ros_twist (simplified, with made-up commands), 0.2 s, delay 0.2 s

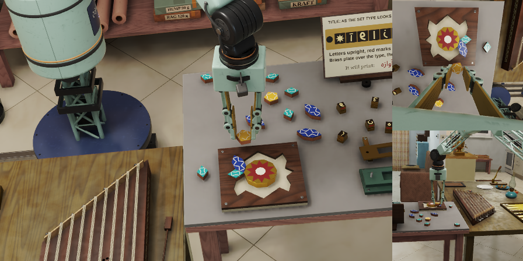R 614 -744 81, -2 2 -100, -99 14 2, 37. Camera 600 -1916 1257, -6 71 -70, 99 -2 -11

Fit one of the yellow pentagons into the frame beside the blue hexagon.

twist: {linear: {x: 0.028, y: -0.033, z: -0.020}, angular: {x: 0.01, y: -0.04, z: -0.21}}
gripper: {position: 0.031}
